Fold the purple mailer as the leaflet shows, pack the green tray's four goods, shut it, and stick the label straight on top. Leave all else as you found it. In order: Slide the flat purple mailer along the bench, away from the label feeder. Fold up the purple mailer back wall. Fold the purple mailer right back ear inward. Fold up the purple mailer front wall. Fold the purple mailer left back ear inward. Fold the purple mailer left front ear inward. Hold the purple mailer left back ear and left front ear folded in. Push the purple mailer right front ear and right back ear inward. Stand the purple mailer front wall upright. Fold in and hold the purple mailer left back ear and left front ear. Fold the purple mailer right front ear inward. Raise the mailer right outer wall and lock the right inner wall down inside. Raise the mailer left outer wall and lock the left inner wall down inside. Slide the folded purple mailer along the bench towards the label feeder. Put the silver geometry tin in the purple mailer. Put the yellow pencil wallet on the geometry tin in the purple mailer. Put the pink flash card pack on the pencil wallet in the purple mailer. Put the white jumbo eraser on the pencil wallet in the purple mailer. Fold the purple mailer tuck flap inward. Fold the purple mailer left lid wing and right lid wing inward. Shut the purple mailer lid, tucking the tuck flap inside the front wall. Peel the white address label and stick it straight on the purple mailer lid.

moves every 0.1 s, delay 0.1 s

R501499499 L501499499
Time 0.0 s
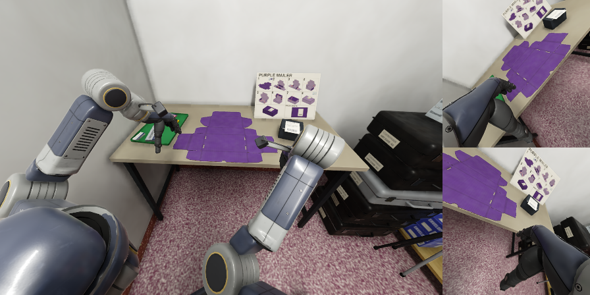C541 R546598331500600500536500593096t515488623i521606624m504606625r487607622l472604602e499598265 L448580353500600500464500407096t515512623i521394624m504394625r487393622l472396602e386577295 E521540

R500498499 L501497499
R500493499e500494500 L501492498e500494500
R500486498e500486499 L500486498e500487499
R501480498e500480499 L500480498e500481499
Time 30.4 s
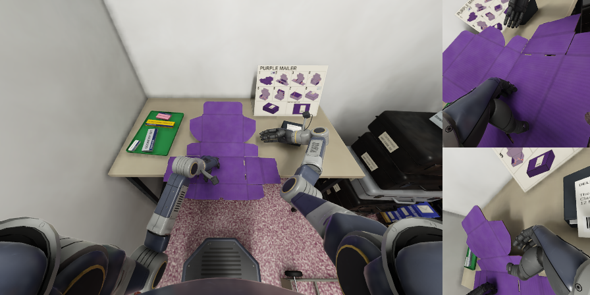C552 R548639375404525489504551586040t515519624i521574625m504574625r487575622l472576609e556615292 L482661334499600499445499417075t515492626i521403627m504401624r488403621l472402606e441634246 E500552

R497501498503492483500 Lt500503500i500501500m500505501
R497501498504492482500 Lt500505500i500501500m500504501
R497502499504492482500 Lt500507500i500499500
R496503499503492483500 Lt500508499m500503501
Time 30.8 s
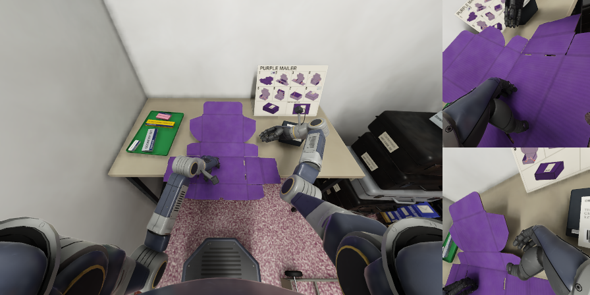C552 R547641374416550481506545589040t515519624i521574625m504574625r487575622l472576609e555615292 L482661334499600499445499417075t515492626i521403626m504401624r488403621l472402606e441634246 E500552

R496502498503493483500
R496502498503493483500 Lt500507499i500499499
R496502498503492483500
R497503498503492483500
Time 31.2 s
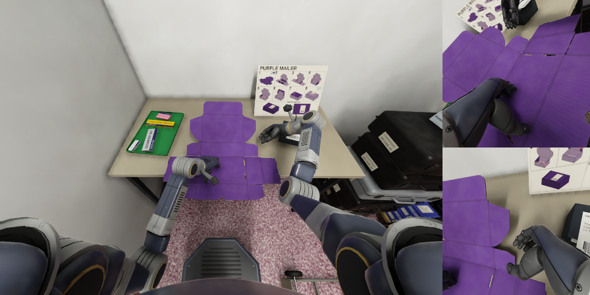C552 R547643374434571475507539592040t515519624i521574625m504574625r487575622l472576609e554615292 L482661334500600499445499417083t515498625i521401626m504400623r488403621l472402606e441634246 E500552

R497503498504492483500 Lt500503500i500499500m500503502
R496504497504492483500
R495505497503492483500
R494507498503493483500
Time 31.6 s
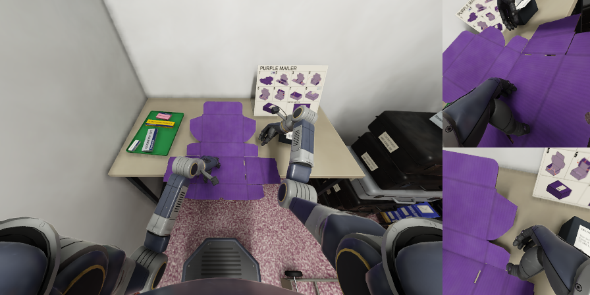C552 R547645372458587473505532595040t515519624i521574625m504574625r487575622l472576609e552617290 L482661334499600499445499417083t515498625i521401626m504400624r488403621l472402606e441634246 E500552

R489513497503494485500 Lt500503500
R480524493502496491500 Lt500501500i500501500m500504502
R476528489501499499500
R484513483503502508500 Lt500497500i500503501m500505502
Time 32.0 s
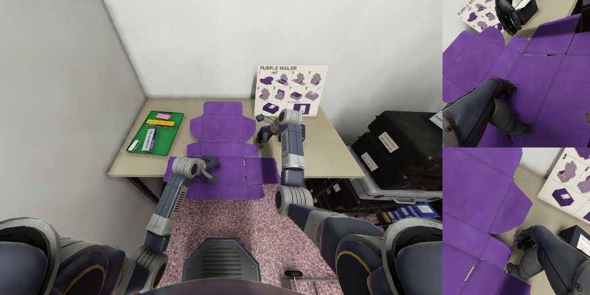C552 R541653370476593473503528596040t515519624i521574625m504574625r487575622l472576609e549621284 L482661334499600499445499417083t515498625i521401625m504401624r488403621l472402606e441634246 E500552

R494495477506503512500
R497488473507503509500 Lt500498500
R493489471507501503500 Li500502500
R488490472507499498500 Lt500499500m500504502
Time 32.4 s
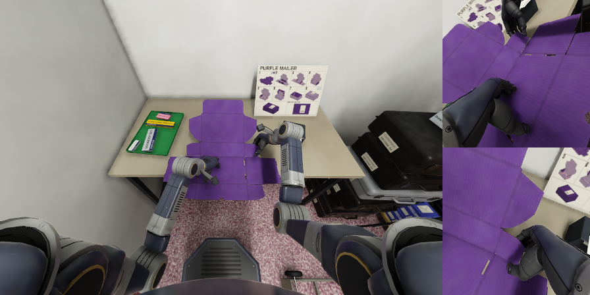C552 R538652361463591483504520598041t515519624i521576625m504574625r487575622l472576609e548629270 L482661334499600500445499417083t515498625i521401626m504401624r488403621l472402606e441634245 E500552

R482491476508497495500 Lt501500500i500501500
R475495485509494493500i500497500 Lt500501500
R469500495510491493500 Lt500502500i500500501
R469505506510491493500 Lm500503502
